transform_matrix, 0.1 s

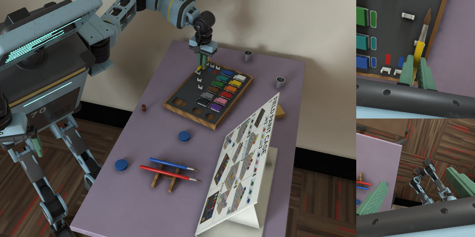R 404 -201 325, 0 0 -100, -52 -85 0, 110. L 218 662 54, 0 0 -100, -97 -25 0, 10. Base. Camera 1124 -297 1060, -52 47 -71, 68 74 -1
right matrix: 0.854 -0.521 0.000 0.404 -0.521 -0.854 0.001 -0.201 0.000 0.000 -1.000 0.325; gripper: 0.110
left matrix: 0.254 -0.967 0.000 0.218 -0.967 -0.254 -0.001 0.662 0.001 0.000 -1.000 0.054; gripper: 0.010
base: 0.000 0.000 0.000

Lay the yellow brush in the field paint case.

right matrix: 0.854 -0.521 0.000 0.404 -0.521 -0.854 0.000 -0.201 0.000 0.000 -1.000 0.325
left matrix: 0.253 -0.968 0.001 0.218 -0.968 -0.253 -0.001 0.662 0.001 -0.001 -1.000 0.052; gripper: 0.000
